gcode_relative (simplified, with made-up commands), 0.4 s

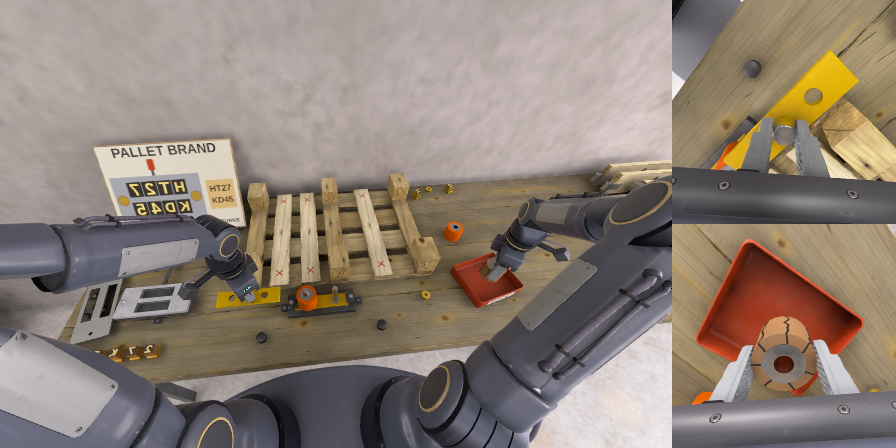R 388 -506 875, 0 0 -100, -79 62 0, 54. L 350 179 935, 0 0 -100, 79 62 0, 20. Base. Camera 50 -9 1521, 65 -7 -76, -10 -99 0

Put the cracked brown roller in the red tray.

T1 G91 G1 X-0.1 Y-0.4 Z-42.7 A0.0 B0.0 C0.0 S43.9
T2 G91 G1 X-0.2 Y0.4 Z0.0 A0.0 B0.0 C0.0 S0.3
